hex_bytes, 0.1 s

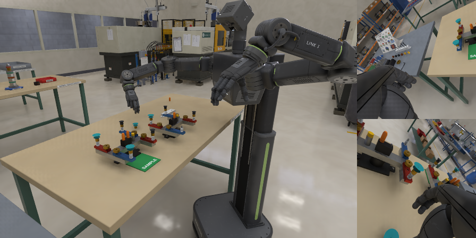R -250 407 1210, 3 100 -1, 42 -2 -91, 52, tips 12 6 105, 20 71 105, 5 71 105, -9 34 55, -18 33 50. L 147 171 603, 0 100 0, 97 0 24, 81, tips 13 10 103, 18 -89 104, 3 -89 105, -11 -90 102, -24 -88 86. Base. Camera 521, 0 36 93, 100 0 0

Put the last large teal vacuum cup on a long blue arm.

8007F88B1800800800583800800800800800800800800800800800800800800800800800800800800800000800800800800800800800800800800800800800800800800800800
